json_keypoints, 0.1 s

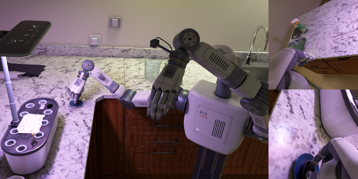R 223 -765 27, 6 -20 -98, 98 22 1, 0, tips 15 36 124, 16 57 126, 6 44 68, -10 41 61, -21 40 55. L 511 -99 413, 0 0 -100, -100 0 0, 96, tips 15 12 123, 21 -106 124, 4 -106 125, -13 -107 122, -28 -104 102. Base. Camera 1184 205 881, -75 -45 -49, -54 84 6
{"right": {"points": [216.3, -741.7, 144.2, 213.4, -767.6, 26.6, 232.9, -763.2, 26.9], "thumb": [15.3, 36.2, 124.2], "index": [15.9, 56.9, 125.8], "middle": [6.1, 43.7, 68.5], "ring": [-10.3, 41.1, 60.9], "little": [-21.3, 40.2, 55.4]}, "left": {"points": [511.5, -98.8, 532.6, 453.5, -98.9, 412.6, 569.5, -98.8, 412.6], "thumb": [15.0, 12.0, 123.1], "index": [21.1, -105.6, 124.2], "middle": [4.0, -106.2, 125.3], "ring": [-12.6, -106.9, 121.5], "little": [-28.2, -104.4, 102.2]}, "base": [0.0, 0.0, 0.000]}

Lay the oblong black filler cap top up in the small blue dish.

{"right": {"points": [216.3, -741.7, 144.2, 210.7, -768.2, 26.6, 235.5, -762.6, 26.9], "thumb": [15.0, 32.9, 124.5], "index": [15.5, 61.1, 126.1], "middle": [6.1, 43.7, 68.8], "ring": [-10.5, 41.4, 60.6], "little": [-20.8, 40.1, 55.4]}}
